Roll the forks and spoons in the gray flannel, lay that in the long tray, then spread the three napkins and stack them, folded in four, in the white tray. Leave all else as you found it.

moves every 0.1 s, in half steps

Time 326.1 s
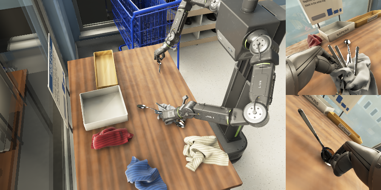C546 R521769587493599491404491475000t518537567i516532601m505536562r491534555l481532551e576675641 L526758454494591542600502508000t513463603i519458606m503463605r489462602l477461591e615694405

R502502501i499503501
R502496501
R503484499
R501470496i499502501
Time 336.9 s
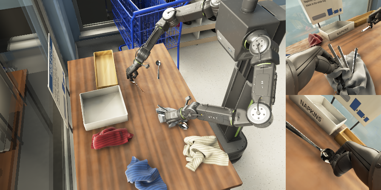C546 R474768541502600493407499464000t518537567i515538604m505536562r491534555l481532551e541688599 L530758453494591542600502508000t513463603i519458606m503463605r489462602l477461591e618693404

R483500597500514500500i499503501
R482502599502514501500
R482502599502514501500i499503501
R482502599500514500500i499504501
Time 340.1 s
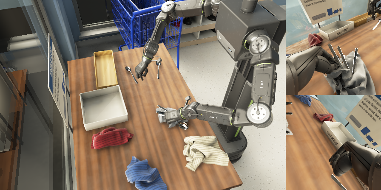C546 R493748521504600495422500438000t518537567i515541605m505536562r491534555l481532551e539678602 L530758453494591542600502508000t513463603i519458606m503463605r489462602l477461591e618693404

R552496380e478522415
R551498382e483522412
R548498392
R544498405
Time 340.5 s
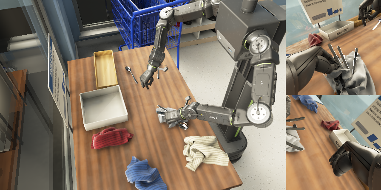C546 R501748499504600495423500437000t518537567i515541605m505536562r491534555l481532551e535682588 L530758453494591542600502508000t513463603i519458606m503463605r489462602l477461591e618693404

R532498428
R523498451
R513498475
hold
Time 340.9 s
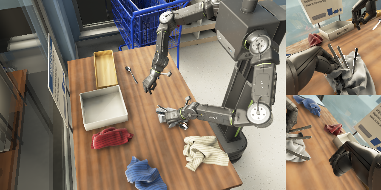C546 R505748490504600495423500437000t518537567i515541605m505536562r491534555l481532551e535684580 L530758453494591542600502508000t513463603i519458606m503463605r489462602l477461591e618693404

hold
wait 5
R507502498497498501500
R513506494497496501500
R521514486494492504500
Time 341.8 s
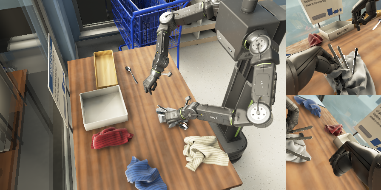C546 R506748490504600494423499436000t518537567i515541605m505536562r491534555l481532551e535685580 L530758453494591542600502508000t513463603i519458606m503463605r489462602l477461591e618693404

R530520480494488506500
R535524476493486508500
R540526473493484508500
R541526471491484508500
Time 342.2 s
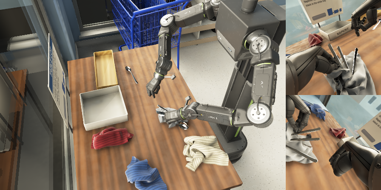C546 R511752486500600491428494431000t518537567i515541605m505536562r491534555l481532551e537689578 L530758453494591542600502508000t513463603i519458606m503463605r489462602l477461591e618693404

R540526473491484508500e510524489
R535526476491486508500
R532526479492486506500
R524526485494490504500
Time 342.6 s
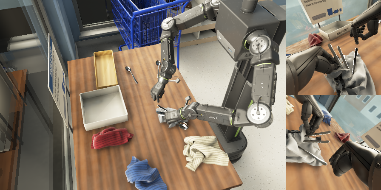C546 R516757481497599486435488425000t518537567i515541605m505536562r491534555l481532551e538693576 L530758453494591542600502508000t513463603i519458606m503463605r489462602l477461591e618693404

R515524492
R507522498
R504522501
R501520503
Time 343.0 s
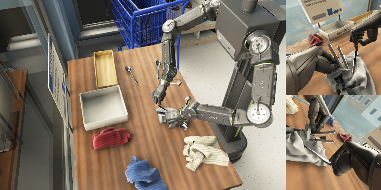C546 R518760479497599485437486424000t518537567i515541605m505536562r491534555l481532551e540696575 L530758453494591542600502508000t513463603i519458606m503463605r489462602l477461591e618693404

R503522503
R501520503
R501522503
R502520501
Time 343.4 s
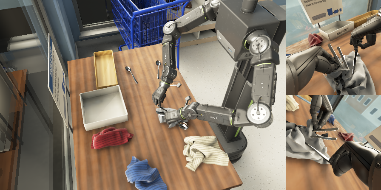C546 R518765479497599485437486424000t518537567i515541605m505536562r491534555l481532551e541698575 L530758453494591542600502508000t513463603i519458606m503463605r489462602l477461591e618693404

R501522503
R501520503
R501520503
R501516503
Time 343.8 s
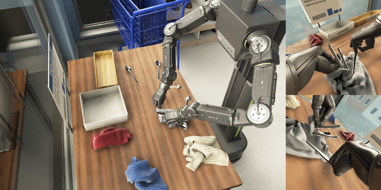C546 R518768479497599485437486424000t518537567i515540605m505536562r491534555l481532551e542700574 L530758453494591542600502508000t513463603i519458606m503463605r489462602l477461591e618693404

R501516503
R501514503500500500500i499500500
hold
hold
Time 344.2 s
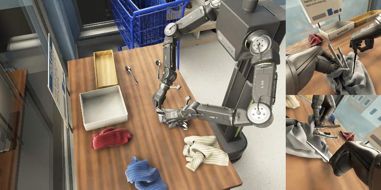C546 R518768479496599484437485424000t518537567i515539604m505536562r491534555l481532551e543700573 L530758453494591542600502508000t513463603i519458606m503463605r489462602l477461591e618693404

R503514505
Ri499502500
hold
Ri499502501
hold
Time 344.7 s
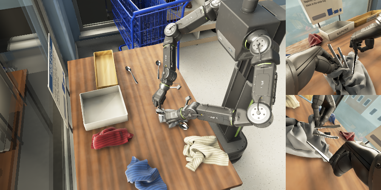C546 R518768479496599484437485424000t518537567i515539604m505536562r491534555l481532551e543700574 L530758453494591542600502508000t513463603i519458606m503463605r489462602l477461591e618693404

hold
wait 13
R500514506
R498514508
R494514511
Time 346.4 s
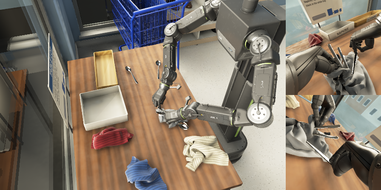C546 R518768479496599484437485424000t518537567i515540604m505536562r491534555l481532551e543700574 L530758453494591542600502508000t513463603i519458606m503463605r489462602l477461591e618693404

R489514515
R486514518
R483514520
R483514520e495492503
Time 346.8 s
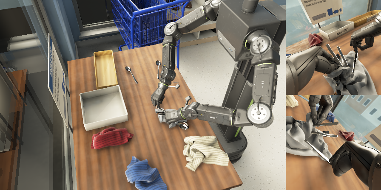C546 R516768481496599484437485424000t518537567i515538604m505536562r491534555l481532551e542699575 L530758453494591542600502508000t513463603i519458606m503463605r489462602l477461591e618693404

R482514522i499503501
R482514522502502501500i499504501
R484514522502504501500
R484514524502506501500
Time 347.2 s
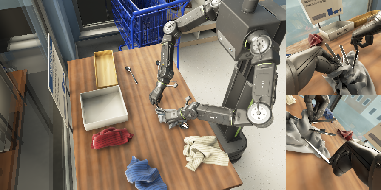C546 R513768483496599484437485424000t518537567i515538604m505536562r491534555l481532551e541698576 L530758453494591542600502508000t513463603i519458606m503463605r489462602l477461591e618693404

R485514527503508499500i499503501
R484514529503510499500i499503501
R486510529501510498500
R486510529500510500500
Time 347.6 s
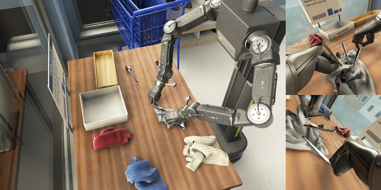C546 R511768486496599484433486427000t518537567i515539604m505536562r491534555l481532551e542698578 L530758453494591542600502508000t513463603i519458606m503463605r489462602l477461591e618693404

R485510527502510501500
R486510523502508501500
R492510518502506501500
hold
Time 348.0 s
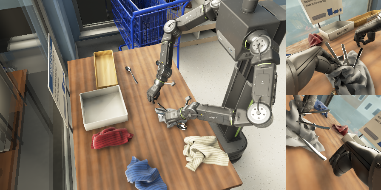C546 R509769489495599485430485430000t518537567i515540604m505536562r491534555l481532551e542699580 L530758453494591542600502508000t513463603i519458606m503463605r489462602l477461591e618693404

Ri499502501
Ri500501500
hold
Ri500499499
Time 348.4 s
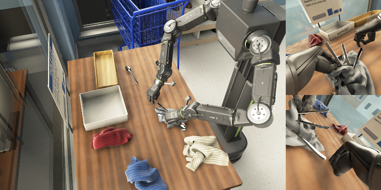C546 R509769490494599485430485430000t518537567i515540604m505536562r491534555l481532551e542699581 L530758453494591542600502508000t513463603i519458606m503463605r489462602l477461591e618693404

Ri499500500
R500508506i500498500
hold
Ri500496499
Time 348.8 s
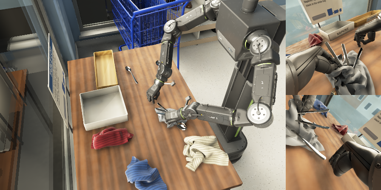C546 R509769490494599485430485430000t518537567i515539604m505536562r491534555l481532551e542699581 L530758453494591542600502508000t513463603i519458606m503463605r489462602l477461591e618693404

R500506506i500497498
R500500506i500498499
R502488507i500499499
R504472508i500498499
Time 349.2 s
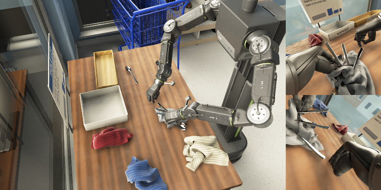C546 R509768490495599485430486430000t518537567i515537603m505536562r491534555l481532551e542699581 L530758453495591542600502508000t513463603i519458606m503463605r489462602l477461591e618693404

R503456509500502500500i500499500 L501498504500502500500
R504448514i500501501 L499498508
R501448523500504500500i500502501e487470527 L497498516500506500500
R500456534500506500500i499503501e491472535 L491498527500508500500
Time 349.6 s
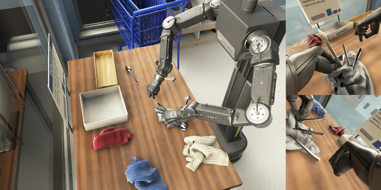C546 R509760493494599485429486431000t518537567i515538604m505536562r491534555l481532551e541695585 L529758454495591542600502506000t513463603i519457606m503463605r489462602l477461591e617693404

R498466546500508500500 L486498537500514500500
R496476558500510500500 L480498548500518500500
R496482564498512499500 L477498556500520500500t504475485i496520490m501508495
R495486568500512500500 L476498560500522500500t502482491i497516493m501506496
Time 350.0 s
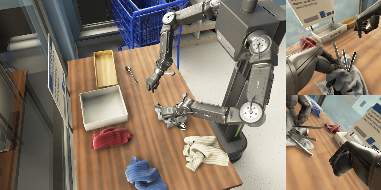C546 R508756502493599485425485436000t518537567i515539604m505536562r491534555l481532551e541692593 L526758462500591542600502496000t513463603i519458606m504463605r489462602l477461591e612694406

R494486570500512500500 L476498560500522500500t501487494i497513494m501504497
R494486570500512500500 L476498561500522500500t502483492i497515493m501505497
R494486570500514500500e514482553 L476498560500522500500t502484493i497514494
R494486570500514500500 L476498560500522500500t501482492
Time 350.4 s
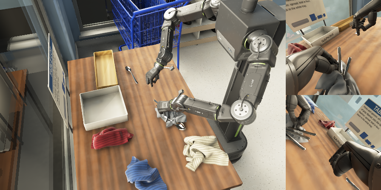C546 R507754513492599486420485442000t518537567i515539604m505536562r491534555l481532551e544690603 L522758471505591542599502484000t514464603i519458605m506462606r489462602l477461591e604695410

R494486570500514500500 L476498560500522500500t501484492i497513494
R494486570501512498500 L476498560500522500500t501485494i498512495m498505497
R493488565501512498500 L477498558500520500500
R495490559500512500500 L479496552499518502500t502484493i500512495
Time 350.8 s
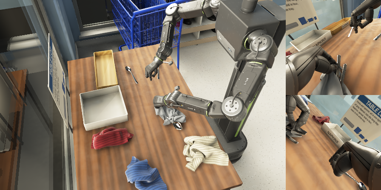C546 R506751524492599487416486448000t518537567i515539604m505536562r491534555l481532551e547687611 L518758481511591541596502471000t512465604i516458605m503463605r489462602l477461591e595696416

R497492547500510500500 L484498543499514502500t503480491i500515494m501505497
R499494535 L490498530499512502500t503482492i500514494m501505497
R499494521500504500500 L494498519t503484493i501513495m501504498
R501496511 Lt503482492i499513494m502505497e487494506
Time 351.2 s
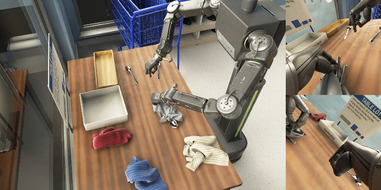C546 R505751530491599487414486451000t518537567i515539604m505536562r491534555l481532551e550686616 L516758486513591540594502465000t511465604i515459605m502463605r489462602l477461591e591697419

Lt502484493i499512495m502504497
L502498501
hold
Lt501484493i496510495
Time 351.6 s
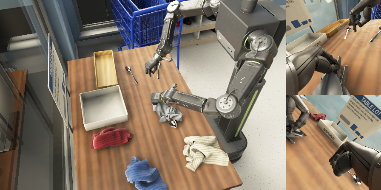C546 R505750530491599487414486451000t518537567i515539604m505536562r491534555l481532551e550686616 L516758486513591540594502465000t514465604i521461605m505461606r489462602l477461591e590696420

Li495509496
Li497510495
Li500511495
R501498498 L503498499
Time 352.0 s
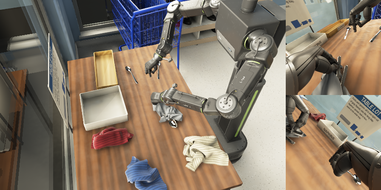C546 R505750530491599487414486451000t518537567i515539604m505536562r491534555l481532551e550686616 L516758486513591540594502465000t514465604i520459605m505461606r489462602l477461591e590696420

hold
Li495509496
R503500499
hold
hold
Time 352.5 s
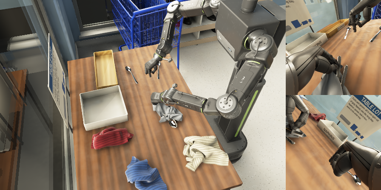C546 R505751530491599487414486451000t518537567i515539604m505536562r491534555l481532551e550686616 L516758486513591540594502465000t514464604i522461605m505461606r489462602l477461591e590696419

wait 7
R503498503 L501498504
R504498508 L499498510
R508496513500502500500 L496498520
R508496520 L493496529
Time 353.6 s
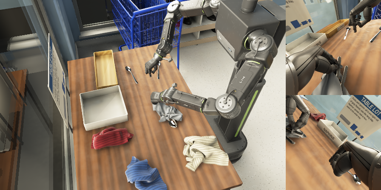C546 R505750531491599487414486451000t518537567i515539604m505536562r491534555l481532551e550685617 L515758487513591540594502465000t514465604i522461605m505461606r489462602l477461591e590696420

R510496527500504500500 L489496539
R513498532500504500500 L485496546
R514498534500506500500 L484496547
R514498534 L484494549500500500500t502481491i494510495m499507496
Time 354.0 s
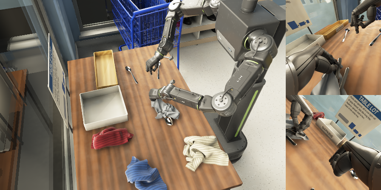C546 R507750536491599487413486454000t518537567i515539604m505536562r491534555l481532551e553684621 L513758494513591540594502465000t514464604i522461605m505461606r489462602l477461591e586698425

R514496534500506500500e514488521 L484494549t501482492
R514496534e514486521 L484496549t501485493i495509496m499506497
R514496534500506500500e514486521 L484496549
R513496532 L484496549
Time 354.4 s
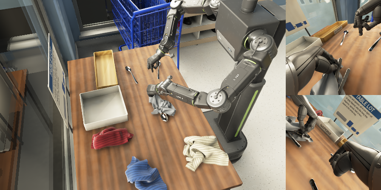C546 R509750541490599487411486456000t518537567i515539604m505536562r491534555l481532551e556682625 L510757503513591540594502465000t513464604i522461604m505461606r489462602l477461591e582699431

R513496530500504500500 L487494546t502481491i494510495m500507496
R512498527500504500500 L488496538t501484493i495508496
R510498520 L493496529
R506498513 L495498522t501481491i494511495
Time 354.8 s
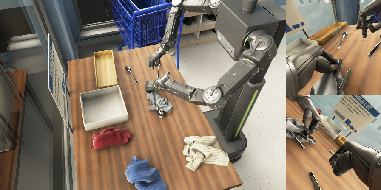C546 R511749546490599487410486458000t518537567i515539604m505536562r491534555l481532551e559681628 L507757510513591540594502465000t514464603i521460605m506461606r489462602l477461591e579700436

R504498508 Lt501482492
R503498503 L501498504t501485493i496510495m498506496
Li495509496
hold
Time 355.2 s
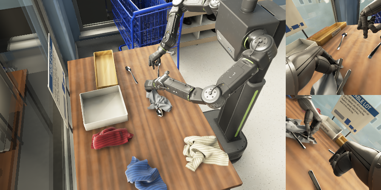C546 R511749547490599487410486459000t518537567i515539604m505536562r491534555l481532551e559680629 L507757511513591540594502465000t513465603i518460605m505461605r489462602l477461591e578700437

Li499511495m499506497
hold
hold
hold
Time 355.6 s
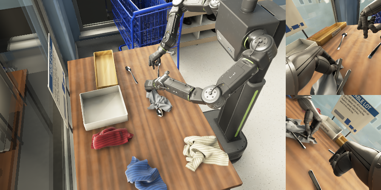C546 R511749547490599487410486459000t518537567i515539604m505536562r491534555l481532551e559680629 L507757511513591540594502465000t511465603i515458605m503462605r489462602l477461591e578700437

hold
hold
hold
hold
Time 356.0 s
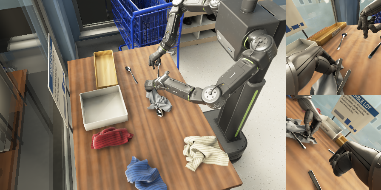C546 R511749547490599487410486459000t518537567i515539604m505536562r491534555l481532551e559680629 L507757511513591540594502465000t511465603i515458605m503463605r489462602l477461591e578700437

Lt504480491i501514493m501506496
Li501514494m501506497
Lt503484493i501512495m501505497
Lt502482492i498513494
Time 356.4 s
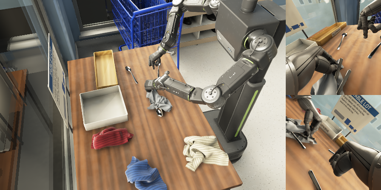C546 R511749547490599487410486459000t518537567i515539604m505536562r491534555l481532551e559680629 L507757511513591540594502465000t513465604i518459605m503462606r489462602l477461591e578700437

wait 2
Lt503484493i500512495
hold
R501500496 L503496497500498500500
R502500492 L504492493500496500500i497510495
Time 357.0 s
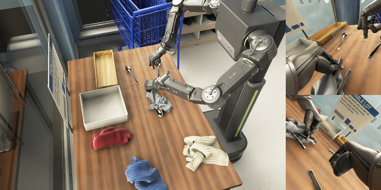C546 R511749547490599487410486459000t518537567i515539604m505536562r491534555l481532551e559680629 L507757511513591540594502465000t514465604i520460605m503462605r489462602l477461591e578700437

R502500486 L508488484500492500500
R502500480 L510482476500488500500
R502502473 L513478466500484500500
R504504468 L517476461500480500500
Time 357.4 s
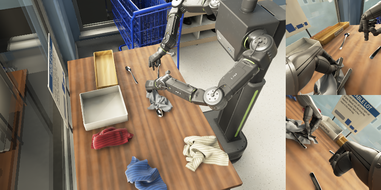C546 R511750545490599487410486459000t518537567i515539604m505536562r491534555l481532551e558682627 L508755508510591541596502471000t512465603i517459605m503463605r489462602l477461591e580700434

R504506463500502500500 L518476459500480500500e526496464
R505508460500504500500 L518478459500480500500i500511495e526496464
R507512454500508500500 L518482459500482500500t503482493i500512495
R509516448500510500500 L519488460500484500500t503483493i500511495
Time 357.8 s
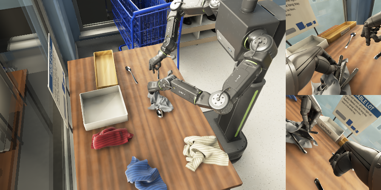C546 R511751539490599487410486460000t518537567i515539604m505536562r491534555l481532551e555686622 L510751502506591542598502481000t512465603i516460605m503463605r489462602l477461591e585700428

R510518444502512501500 L519490462500486500500
R511518442502512501500 L518494464500486500500
R511520441500514500500e478536440 L518496464500486500500
R509520440499514502500 L518496464500486500500
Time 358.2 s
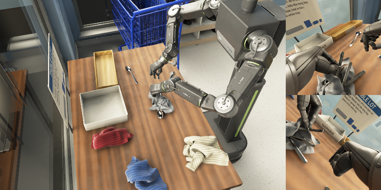C546 R512755529490599489407486467000t518537567i515539604m505536562r491534555l481532551e551692613 L513750495502591542600502491000t513465604i519460605m503462605r489462602l477461591e590701423

R510518444499514502500 L517494468500488500500
R510518451499512502500 L516496470500488500500
R508512463500508500500 L512496477
R507508473500506500500 L509498484500494500500
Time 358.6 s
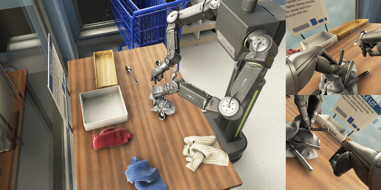C546 R513758520488599489405486474000t518537567i515539604m505536562r491534555l481532551e549698604 L515749490499591542600502498000t513465604i519460605m503462605r489462602l477461591e594701420

R503504484 L507498492
hold
hold
hold
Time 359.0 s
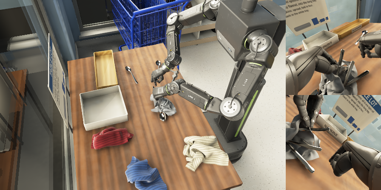C546 R514759518488599490404486475000t518537567i515539604m505536562r491534555l481532551e549699602 L515749489499591542600502499000t513465604i519460605m503462605r489462602l477461591e595701419

hold
R507500498
R510502495
R518504489
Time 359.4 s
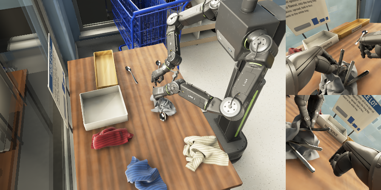C546 R514759518488599490404486475000t518537567i515539604m505536562r491534555l481532551e549699602 L515749489499591542600502499000t513465604i519460605m503462605r489462602l477461591e595701419

R526506483
R532508479
R535510478
R535510476
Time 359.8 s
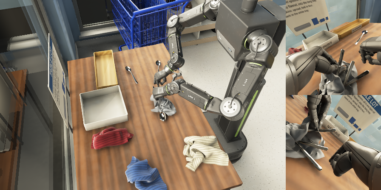C546 R518760515488599490404486475000t518537567i515539604m505536562r491534555l481532551e550702599 L515749489499591542600502499000t513465604i519460605m503462605r489462602l477461591e595701419

R535510478e501514477
R532512481
R523514487
R515516492
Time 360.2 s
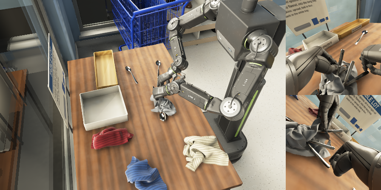C546 R523762511488599490404486475000t518537567i515539604m505536562r491534555l481532551e550704596 L515749489499591542600502499000t513465604i519460605m503462605r489462602l477461591e595701419

R508518496
R504520499
R502522501
R502520501
